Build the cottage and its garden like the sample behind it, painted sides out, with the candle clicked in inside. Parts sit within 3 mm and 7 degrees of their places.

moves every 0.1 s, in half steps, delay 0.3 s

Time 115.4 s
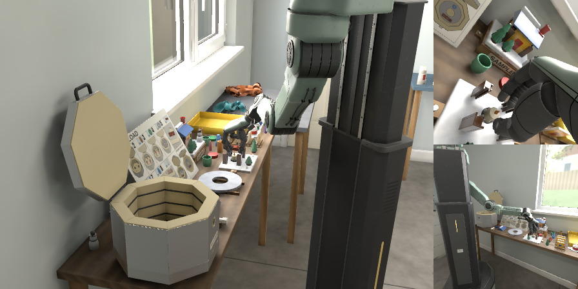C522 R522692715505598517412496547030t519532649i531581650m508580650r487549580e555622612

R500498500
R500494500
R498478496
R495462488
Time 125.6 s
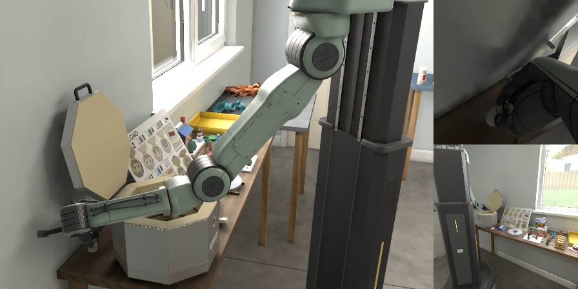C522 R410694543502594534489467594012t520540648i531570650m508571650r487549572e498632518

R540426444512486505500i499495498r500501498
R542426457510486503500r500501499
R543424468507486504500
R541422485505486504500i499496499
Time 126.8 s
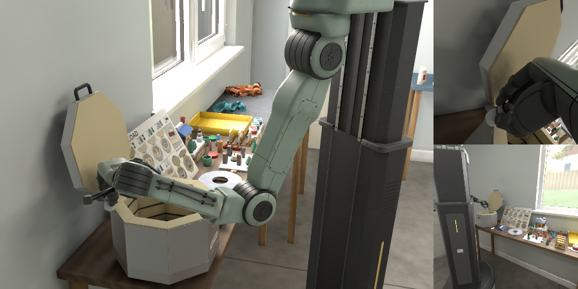C522 R432648529483589543461454580012t519540648i531570650m508571650r487551568e526648517

R539482586502488486500
R534484571502490489500
R524488552501492493500
R514494530501496496500
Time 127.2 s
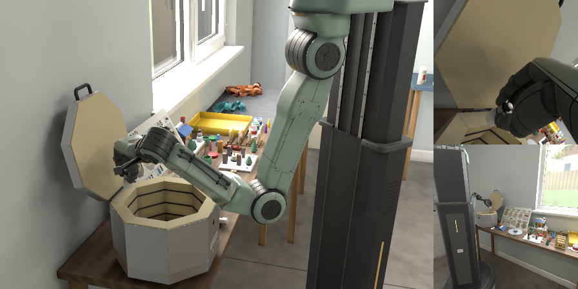C522 R441642549487591540446460574012t519540648i531570650m508571650r487551568e534652527

R507498511
R502500501
hold
hold
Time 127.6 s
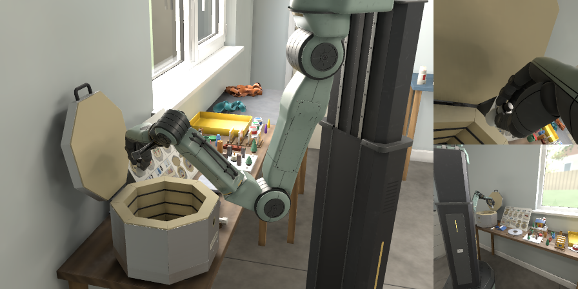C522 R447639561491592539439464570012t519540648i531570650m508571650r487551568e538653532

B500500502
B500500507
B500500516
B499500525
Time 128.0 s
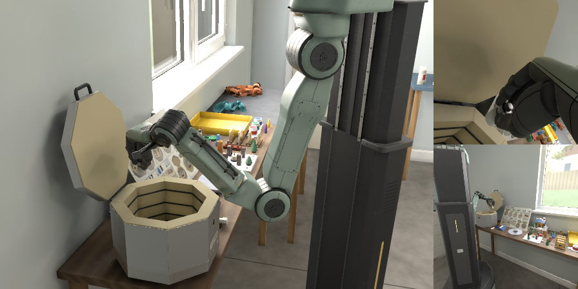C522 R447639561491591540439464570012t519540648i531570650m508571650r487551568e538653532

B500500533
R501498498 B500500538
B500500546
R500500497 B500500552
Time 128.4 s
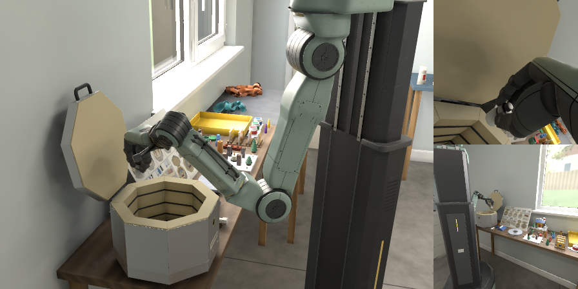C522 R447639555489591539436464568012t519540648i531570650m508571650r487551568e539653530

B501500557
B501500561
B501500564
R498500499500498500500 B501500565
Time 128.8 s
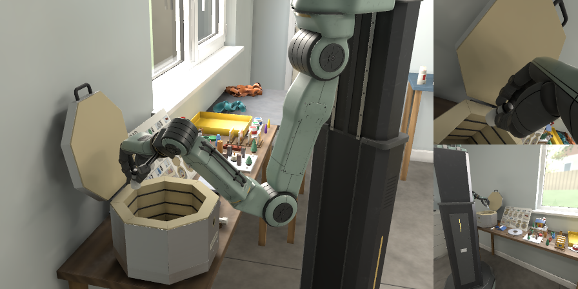C522 R447639537484591537427464558012t519540648i531570650m508571650r487551568e542653524

B501500565
B501500565
B501500563
B501500560
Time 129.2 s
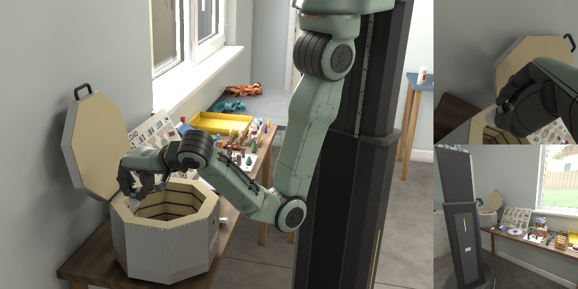C522 R451639511477591534417463543012t519540648i531570650m508571650r487551568e546653518

B501500555
B501500550
R500500503 B501500545
B501500538
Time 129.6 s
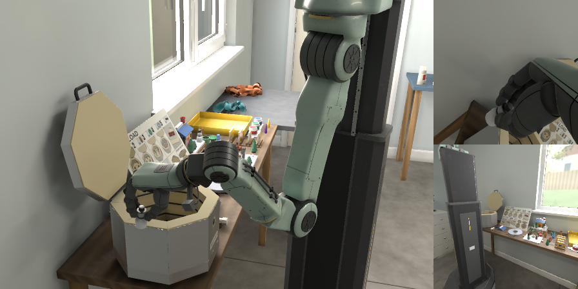C522 R460639487471591528411463526012t519540648i531570650m508571650r487551568e552653512

B501500530
B500500522
B500500514
R499500502
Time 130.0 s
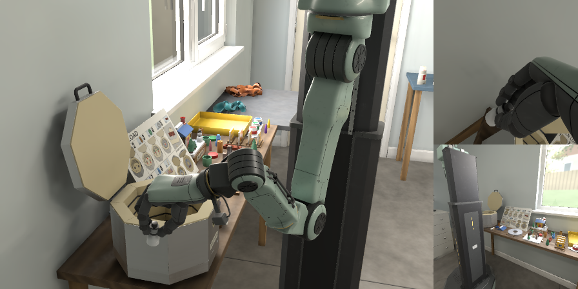C522 R469639471467591524408463513012t519540648i531570650m508571650r487551568e557653509

B496500500
B487500500
R500498503500502500500 B476500498
B467500494
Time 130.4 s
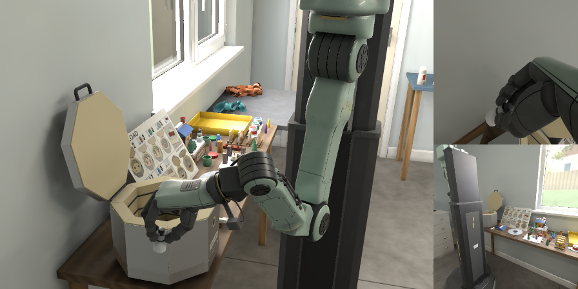C522 R473639466466591522407463508012t519540648i531570650m508571650r487551568e559653508

B459500492
B453501492
B447501492
B443501495
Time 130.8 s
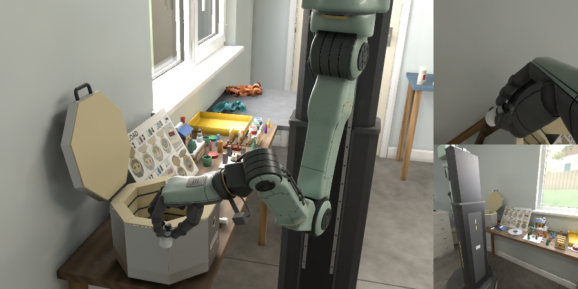C522 R477639474466591523407463508012t519540648i531570650m508571650r487551568e562653516

B441501496
B441501496
B443501497
B446501498
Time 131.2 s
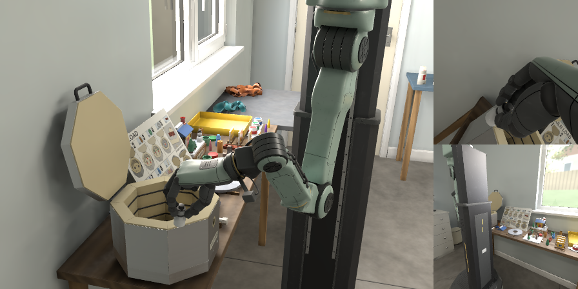C522 R483639496466591523407464509012t519540648i531570650m508571650r487551568e569653538

B451501499
B457501499
B465501500
B473501501
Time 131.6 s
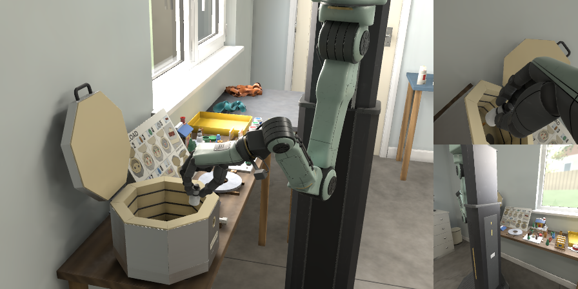C522 R490639521466591523407464509012t519540648i531570650m508571650r487551568e577653562

B482501501
B492501502
B499501500
B501501496
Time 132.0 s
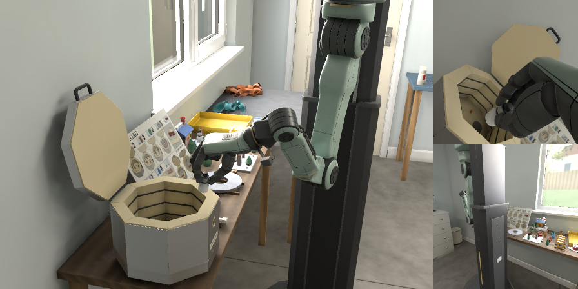C522 R495639537466591523407463509012t519540648i531570650m508571650r487551568e581653578

B500501490
B500501485
B500501480
B500501474
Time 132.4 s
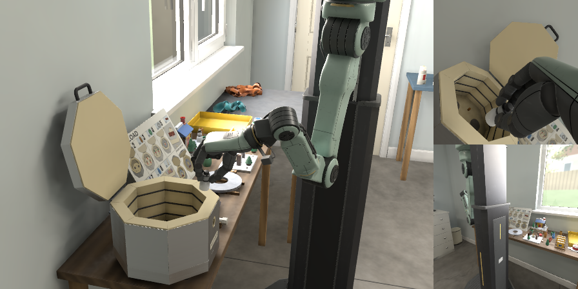C522 R495639539466591523407463510012t519540648i531570650m508571650r487551568e582653580

R500500500 B500501470
B500501466
B500501462
B500501457
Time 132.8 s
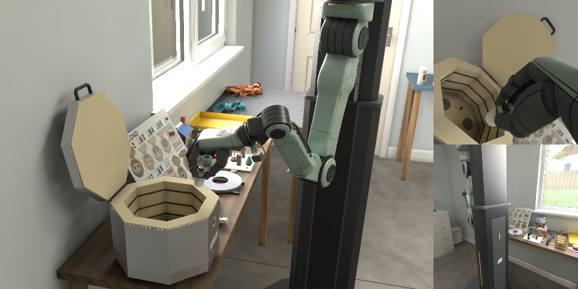C522 R491639546468591525408463515012t519540648i531570650m508571650r487551568e580653581

B500501453
B500501450
R499500502 B500501447
B500501444
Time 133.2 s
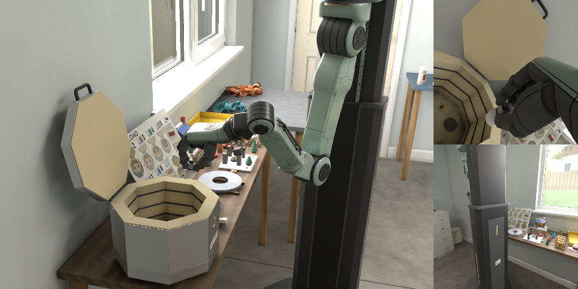C522 R483639560471591529411464526012t519540648i531570650m508571650r487551568e576653584

B500501441
B500501439
B500501437
B501501435
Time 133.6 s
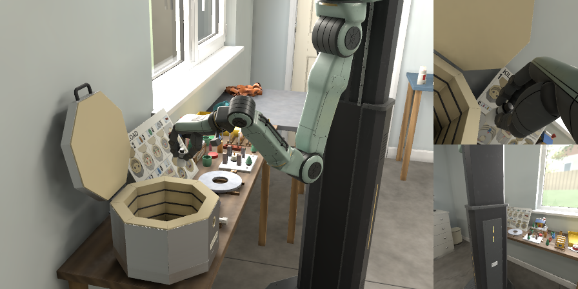C522 R475639580476591533416464540012t519540648i531570650m508571650r487551568e570653589

B501501433
B500501431
B500501431
B501501431
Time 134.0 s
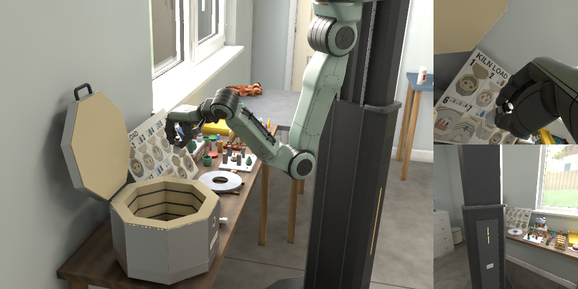C522 R470639605483591537425464556012t519540648i531570650m508571650r487551568e566653596

B501501430
B500501430
B500501431
Rt499509498i499495498 B501501432
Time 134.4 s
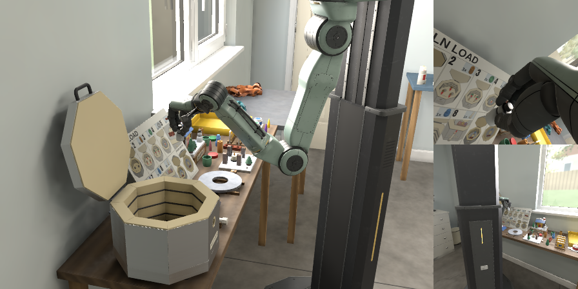C522 R471639634491591540439464570012t519540648i531570650m508571650r487551568e562653604

B501502433
B501502434
B501502437
B501502439
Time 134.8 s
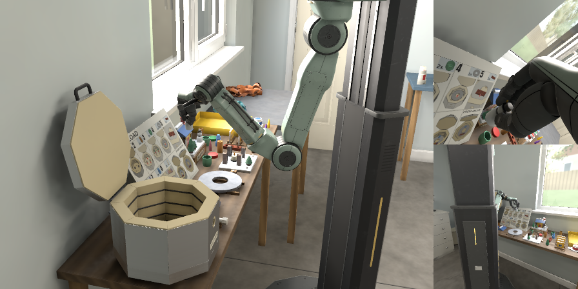C522 R477639662500591541455464582012t519540648i531570650m508571650r487551568e560653613

B501502441
B501502444
B501502447
Rt501510497i499496499 B501502450
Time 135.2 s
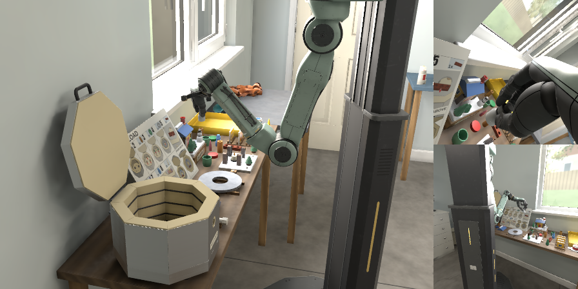C522 R488639685508591540472464589012t518540649i531569649m508571650r487551568e560653622

B501502454
B501502458
B502502462
R498500499 B502502466
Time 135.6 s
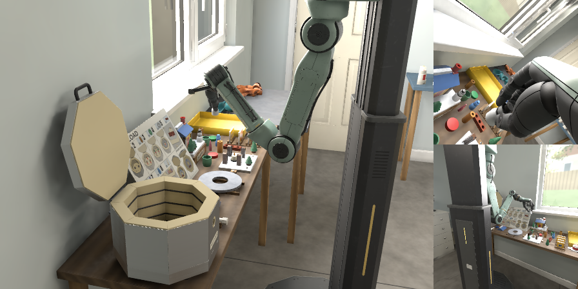C522 R501639703514591538487464592012t518540649i531569649m508571650r487551568e561653629

B501502469
B500502474
B501502480
B501502486
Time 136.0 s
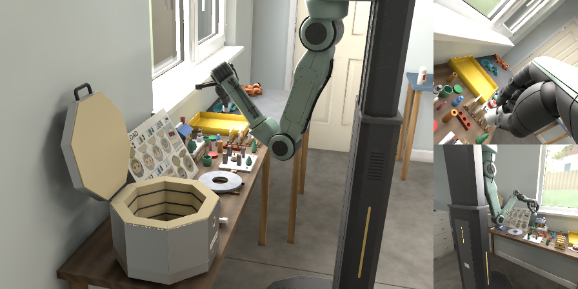C522 R512639715519591536498464593012t519540649i531570650m508571650r487551568e563653634

R497500497 B501502489
B500502494
hold
hold
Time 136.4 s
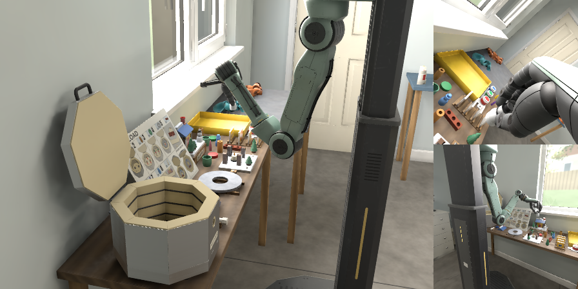C522 R518639721521591535505464593012t519540649i531570650m508571650r487551568e564653636

hold
hold
hold
hold
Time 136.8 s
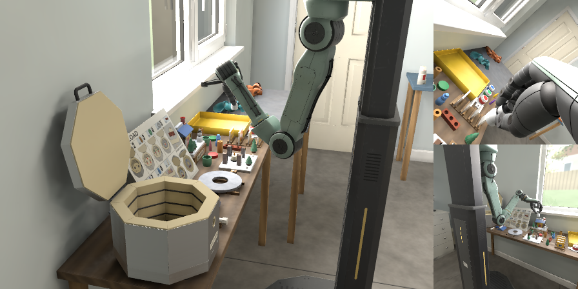C522 R519639721521591535506464593012t519540649i531570650m508571650r487551568e564653637

hold
R511516502499496502500 B500500500
R525536505497490503500
R539558510496482505500
